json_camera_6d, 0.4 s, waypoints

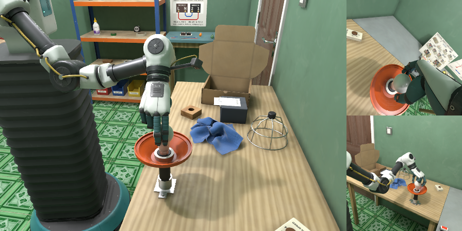R -28 48 676, 0 87 50, -5 50 -87, 62, tips 16 6 125, 24 83 125, 7 83 126, -10 42 57, -22 42 52. Base. Camera 574, -1 -87 -49
{"arm": {"position": [-0.028, 0.048, 0.676], "rotation": [0.999, 0.028, -0.042, -0.051, 0.496, -0.867], "gripper": 0.062, "thumb": [0.016, 0.006, 0.125], "index": [0.024, 0.083, 0.125], "middle": [0.007, 0.083, 0.126], "ring": [-0.010, 0.042, 0.057], "little": [-0.022, 0.042, 0.052]}, "base": [0.000, 0.000, 0.000]}

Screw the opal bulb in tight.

{"arm": {"position": [-0.028, 0.046, 0.677], "rotation": [0.985, -0.090, 0.151, 0.175, 0.487, -0.855], "gripper": 0.056, "thumb": [0.015, 0.013, 0.125], "index": [0.023, 0.081, 0.125], "middle": [0.006, 0.081, 0.124], "ring": [-0.010, 0.040, 0.066], "little": [-0.021, 0.039, 0.059]}, "base": [0.000, 0.000, 0.000]}
